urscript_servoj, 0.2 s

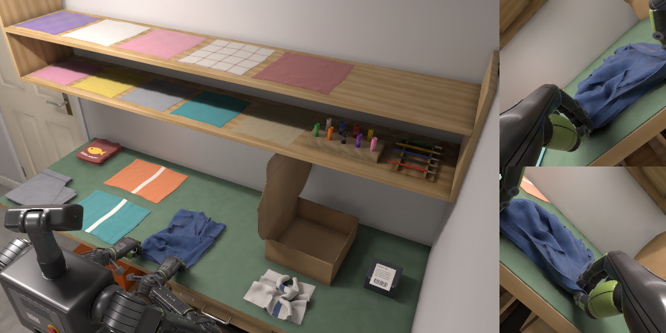R joints 34 29 -77 115 -24 -75 73, 462 -40 26, 49 -1 -87, 86 17 48, 0, tips 16 43 122, 21 58 125, 4 56 125, -13 53 122, -27 54 109. L joints 15 44 -53 122 -23 -58 68, 463 152 31, 50 -2 -87, -86 13 -50, 0, tips 15 -45 122, 21 -52 125, 4 -55 125, -12 -49 122, -27 -50 109. Torso joints 442. Base. Camera -438 -850 1384, 72 38 -58, 46 -89 0
servoj([0.5904, 0.5000, -1.3368, 1.9985, -0.4275, -1.3177, 1.2766]) # right
rq_move(255) # right
set_thumb([0.016, 0.043, 0.122]) # right
set_index([0.021, 0.058, 0.125]) # right
set_middle([0.004, 0.056, 0.125]) # right
set_ring([-0.013, 0.053, 0.122]) # right
set_little([-0.027, 0.054, 0.109]) # right
servoj([0.2651, 0.7660, -0.9264, 2.1242, -0.4010, -1.0061, 1.1890]) # left
rq_move(255) # left
set_thumb([0.015, -0.045, 0.122]) # left
set_index([0.021, -0.052, 0.125]) # left
set_middle([0.004, -0.055, 0.125]) # left
set_ring([-0.012, -0.049, 0.122]) # left
set_little([-0.027, -0.050, 0.109]) # left
set_torso([0.442])
set_base([0.000, 0.000, 0.0000])

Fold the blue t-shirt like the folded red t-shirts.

servoj([0.5862, 0.5006, -1.3409, 2.0069, -0.4397, -1.3270, 1.2735]) # right
rq_move(254) # right
set_thumb([0.017, 0.051, 0.119]) # right
set_index([0.021, 0.051, 0.122]) # right
set_middle([0.005, 0.053, 0.124]) # right
set_little([-0.027, 0.055, 0.109]) # right
servoj([0.2587, 0.7682, -0.9263, 2.1326, -0.4060, -1.0107, 1.1900]) # left
set_thumb([0.016, -0.052, 0.119]) # left
set_index([0.020, -0.047, 0.122]) # left
set_middle([0.004, -0.051, 0.123]) # left
set_ring([-0.012, -0.050, 0.122]) # left
set_little([-0.028, -0.052, 0.109]) # left
